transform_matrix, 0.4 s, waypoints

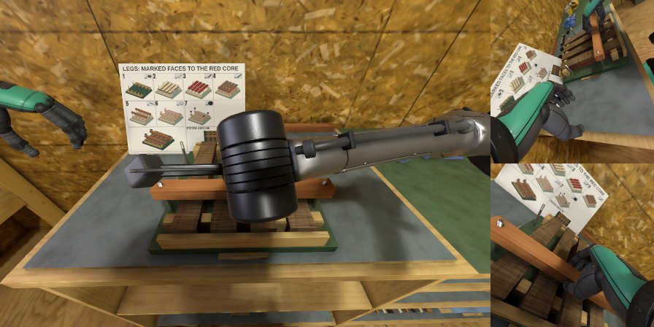R 423 8 491, 19 -1 -98, 98 3 19, 26, tips 15 26 124, 22 67 125, 5 68 125, -12 69 121, -27 65 109. L 474 390 558, 0 0 -100, -44 90 0, 55, tips 15 -12 124, 21 -82 126, 4 -81 125, -13 -82 122, -28 -84 109. Base. Head 0 26. Camera 192 0 740, 78 0 -63, 0 -100 0
right matrix: -0.025 0.981 0.191 0.423 1.000 0.027 -0.008 0.008 -0.013 0.191 -0.982 0.491; gripper: 0.026; thumb: 0.015 0.026 0.124; index: 0.022 0.067 0.125; middle: 0.005 0.068 0.125; ring: -0.012 0.069 0.121; little: -0.027 0.065 0.109
left matrix: -0.897 -0.441 -0.001 0.474 -0.441 0.897 -0.001 0.390 0.002 -0.001 -1.000 0.558; gripper: 0.055; thumb: 0.015 -0.012 0.124; index: 0.021 -0.082 0.126; middle: 0.004 -0.081 0.125; ring: -0.013 -0.082 0.122; little: -0.028 -0.084 0.109
base: 0.000 0.000 0.000
head: 0.000 0.452

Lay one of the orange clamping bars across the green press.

right matrix: -0.026 0.981 0.191 0.423 1.000 0.028 -0.008 0.008 -0.013 0.191 -0.982 0.487; gripper: 0.011; thumb: 0.017 0.061 0.109; index: 0.020 0.047 0.118; middle: 0.006 0.056 0.121; ring: -0.012 0.065 0.120
left matrix: -0.897 -0.441 -0.001 0.474 -0.441 0.897 -0.001 0.390 0.001 -0.001 -1.000 0.558; middle: 0.004 -0.082 0.125
